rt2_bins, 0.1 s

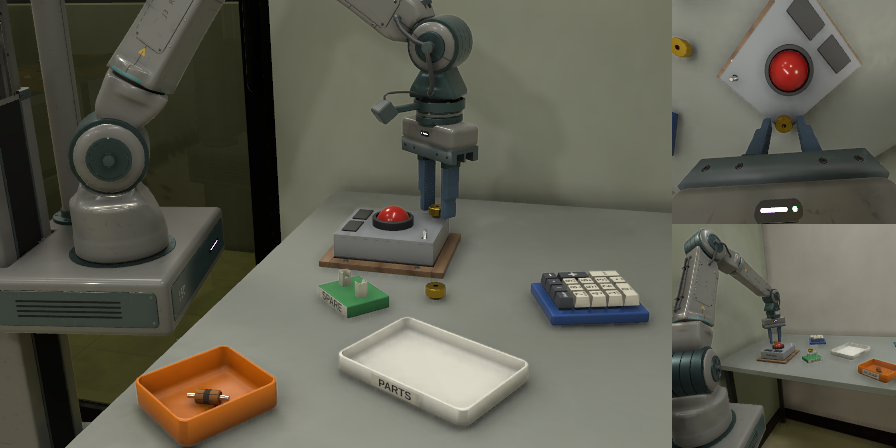R 555 -66 60, 0 0 -100, -60 80 0, 35. Camera 512 -1092 396, -9 94 -33, 100 9 -3

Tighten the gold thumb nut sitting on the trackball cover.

0 128 127 129 128 128 153 173
